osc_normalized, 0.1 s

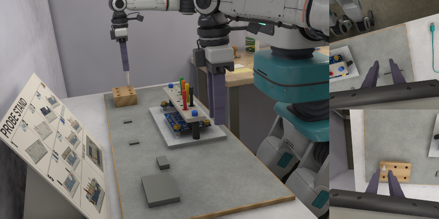R 584 -376 145, 0 0 -100, 0 100 0, 25. L 375 327 165, 0 0 -100, 0 100 0, 34. Base. Camera 550 1031 461, -7 -93 -35, -99 11 -9

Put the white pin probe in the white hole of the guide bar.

[-0.002, -0.002, -0.049, 0.000, 0.000, 0.000, 0.61, 0.000, 0.000, 0.000, 0.000, 0.000, 0.000, 0.47, 0.000, 0.000, 0.000]
